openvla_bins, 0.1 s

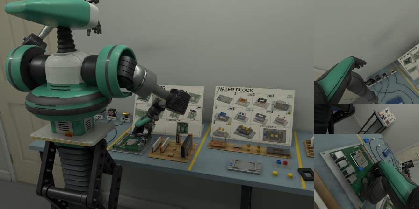R -81 184 1608, 5 89 46, -100 4 4, 11, tips 18 29 107, 18 65 108, 6 44 74, -10 40 66, -22 40 59. L -353 -404 1598, 5 94 34, -33 33 -88, 96, tips 15 12 123, 21 -106 124, 4 -106 125, -13 -107 122, -28 -104 102. Base. Camera 735, -5 -94 -33

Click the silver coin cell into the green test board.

128 128 128 123 128 128 10 128 130 128 128 126 128 128 128 128 128 128 128 128 128 128 128 128 128 128 128 128 255 128 128 128 128 128 128 128 128 128 128 128 128 128 128 128 128 128 128
